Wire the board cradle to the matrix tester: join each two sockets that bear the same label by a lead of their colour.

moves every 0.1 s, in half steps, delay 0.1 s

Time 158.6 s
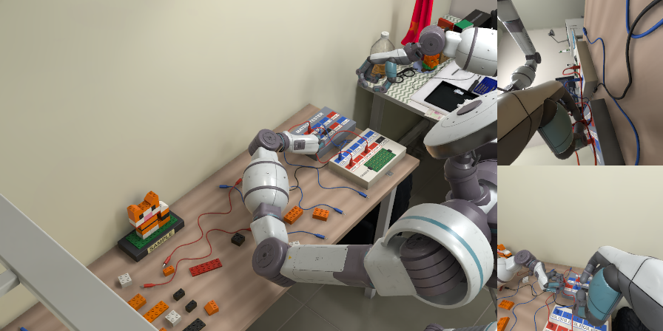C543 R596820687461582457426500567006t524539633i526577635m509554592e743787651 L549872683524545586403509522000t524457633i527432636m509444579e516856535

L509500513
L509500510
hold
hold
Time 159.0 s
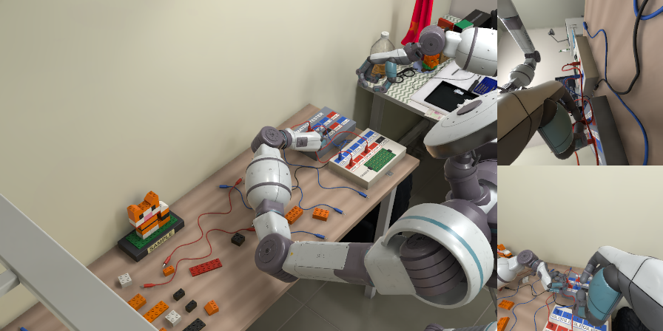C543 R596820687461582457426500567006t524539633i526577635m509554592e743787651 L551872686524545586403509522000t524457633i527432636m509444579e518855538

hold
L506500497
L513500494
L519502488
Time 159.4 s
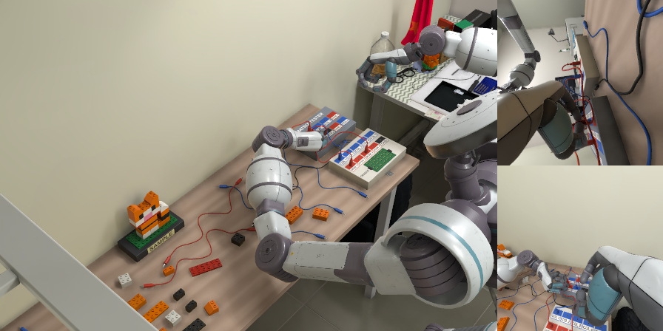C543 R596820687461582457426500567006t524539633i526577635m509554592e743787651 L553872686524545586403509522000t524457633i527432636m509444579e518856537

L522502483
L524502479e493508480
L524500479
L522498480
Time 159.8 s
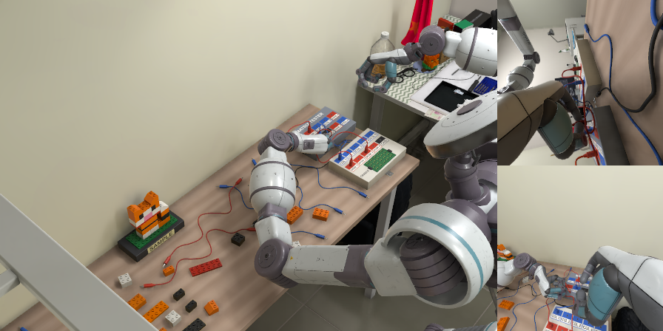C543 R596820687461582457426500567006t524539633i526577635m509554592e743787651 L557872682523545586403508522000t524457633i527432636m509444579e516858533

L524500481
L519494485
L515490492
L505480503
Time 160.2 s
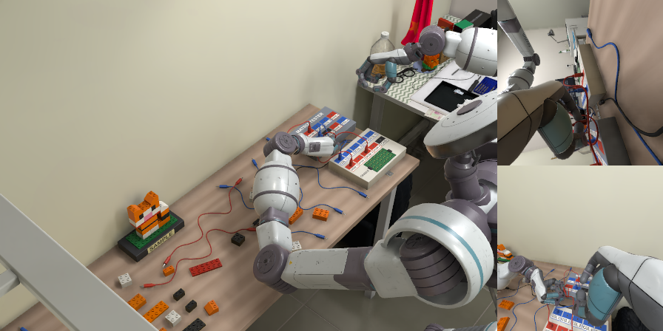C543 R596820687461582457426500567006t524539633i526577635m509554592e743787651 L561871679523545586403509522000t524457633i527432636m509444579e516859530

L497474511
L489470515
L486472518
L482480519e496478520
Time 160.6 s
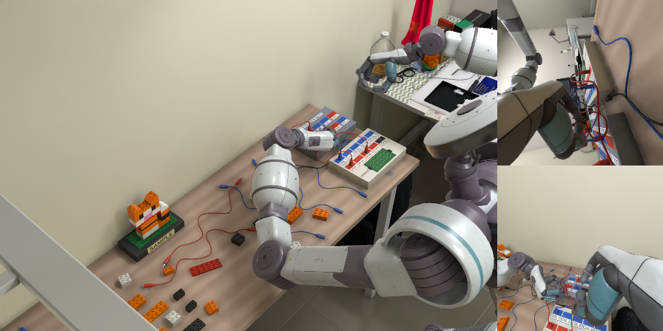C543 R596820687461582457426500567006t524539633i526577635m509554592e743787651 L560865681524545586403509522000t524457633i527432636m509444579e516856534

L476490521e498482518
L471498521e500486518
L471502521e505488520
L473502521e506488519
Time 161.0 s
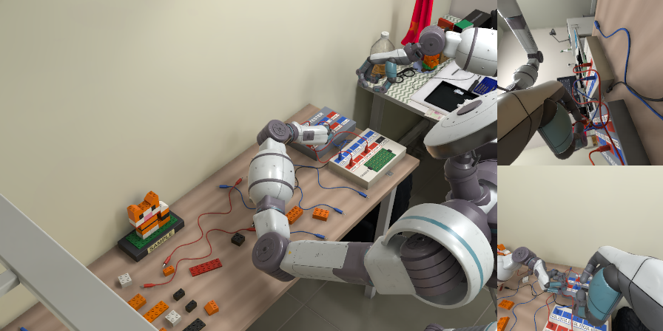C543 R596820687461582457426500567006t524539633i526577635m509554592e743787651 L554864686524545586403509522000t524457633i527432636m509444579e516853538

L479506516e505492517
L488512508e503500506
L496520498e503508497
L503524495e505512493
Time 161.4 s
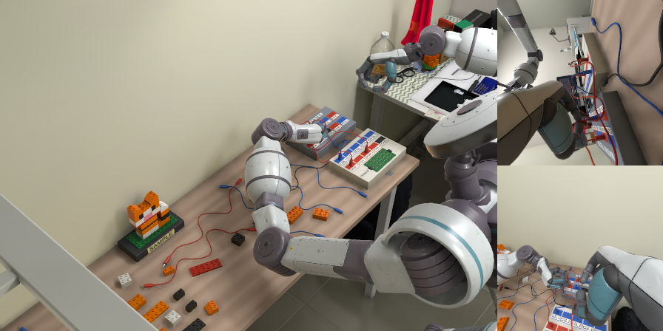C543 R596821687461582457426500567006t524539633i526577635m509554592e743787651 L551866688524545586403509522000t524457633i527432636m509444579e517852540

L503522495e503512492
L503518495
L502514496
L501506499
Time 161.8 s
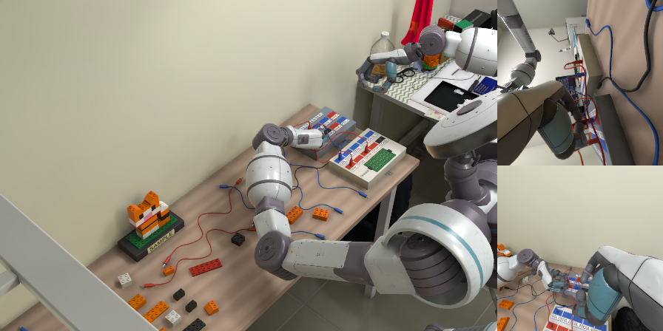C543 R596820687461582457426500567006t524539633i526577635m509554592e743787651 L552870687524545586403509522000t524457633i527432636m509444579e517855538

L500502500
hold
hold
hold
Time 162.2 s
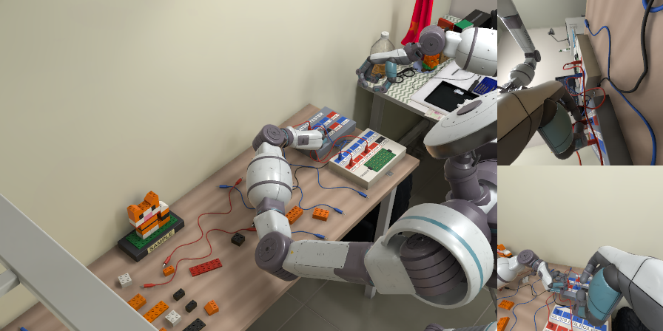C543 R596820687461582457426500567006t524539633i526577635m509554592e743787651 L552871687523545586403509522000t524457633i527432636m509444579e517855538

L499502499
L496506496
L496510496
L497510497
L500510500
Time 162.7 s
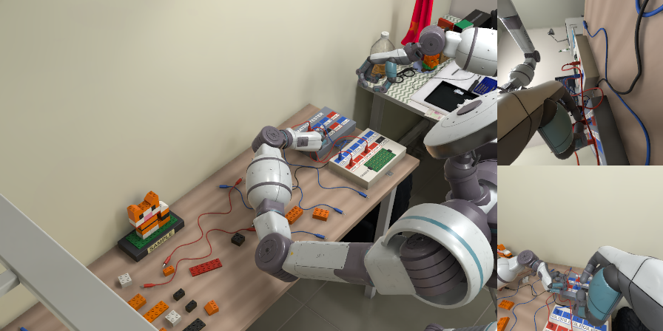C543 R596820687461582457426500567006t524539633i526577635m509554592e743787651 L551872686524545586403509522000t524457633i527432636m509444579e518856537

L500508500
hold
hold
L500502500
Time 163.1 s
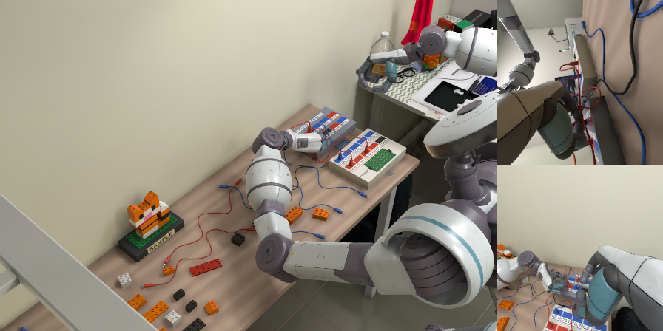C543 R596820687461582457426500567006t524539633i526577635m509554592e743787651 L551873686524545586403509522000t524457633i527432636m509444579e518856537

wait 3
Lt500493497i501507496
hold
L500504500i502508496
L500508500
L500510500t501492497
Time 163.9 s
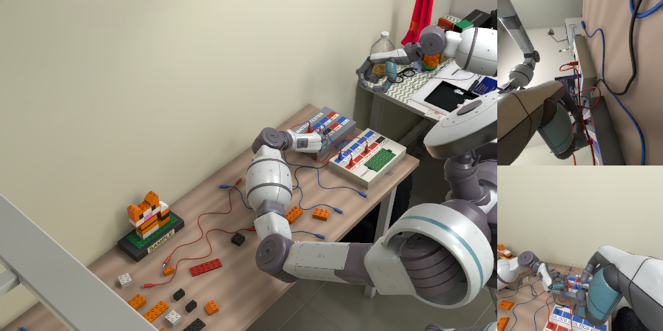C543 R596820687461582457426500567006t524539633i526577635m509554592e743787651 L551874686523545586403509522000t524457633i528432636m509444579e518856537

L499510501t502492496i501509495
Lt502490495i501510494
Lt502489495i502512493
Lt503487494i503513492
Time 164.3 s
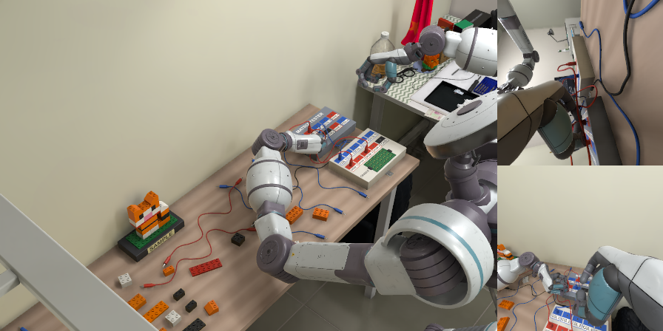C543 R596820687461582457426500567006t524539633i526577635m509554592e743787651 L551875686524545586403509522000t523457633i527432636m509444579e518857537

Lt503486493i503514491
Lt502484492i501516490
Li501516490m500500499
Lt503486493i502515491
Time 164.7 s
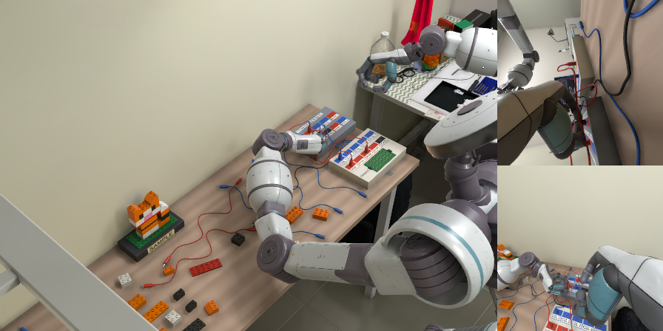C543 R596820687461582457426500567006t524539633i526577635m509554592e743787651 L551875686524545586403509522000t523456633i529431637m509444579e519857537

Lt503484492i502517490
Lt503488494i503513492
Lt502492497i502510495
L499506501t502491496i501511494
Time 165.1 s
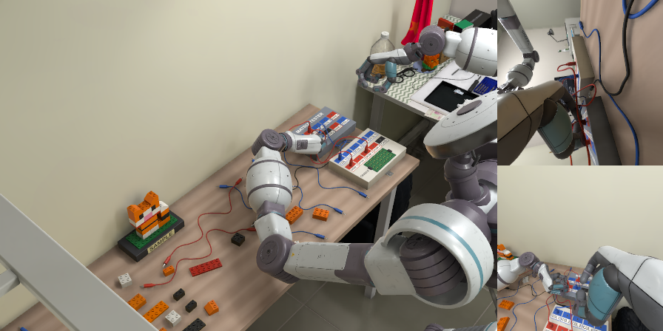C543 R596820687461582457426500567006t524539633i526577635m509554592e743787651 L551875686524545586403509522000t523456633i529432637m509444578e519857537

L497510500t502489495i501512493
L497516500t502491496i501511494
L499520501t503489495i502512493
L497520503t503488494i503514492
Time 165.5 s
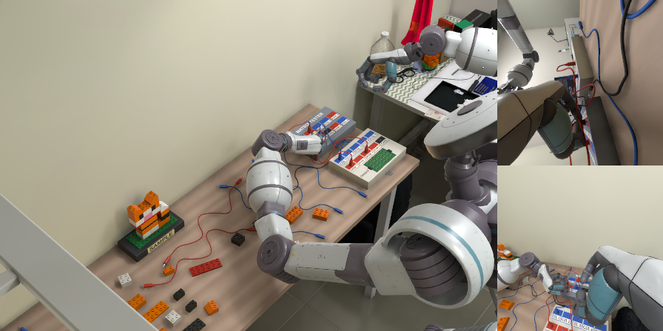C543 R596820687461582458426500567006t524539633i526577635m509554592e743787651 L551876686524545586403509522000t522456633i527431637m509444578e519857537

L497518503t503486493i503515491
Lt503485493i503517490
Lt503484492i502517489
hold
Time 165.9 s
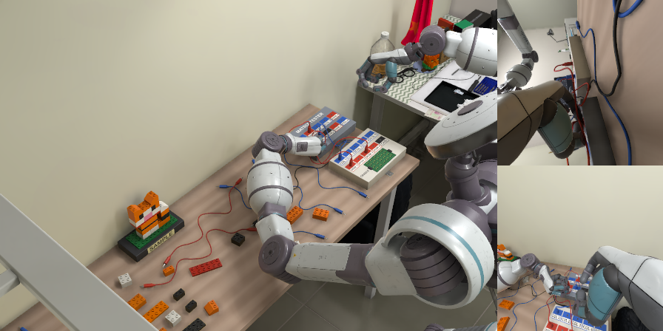C543 R596820687461582458426499567006t524539633i526577635m509554592e743787651 L551878686524545586403509522000t523455633i528431637m509444578e520858538

Li503518489
hold
L499504501
L501498501
L501496501t503488494i502512492m500500503
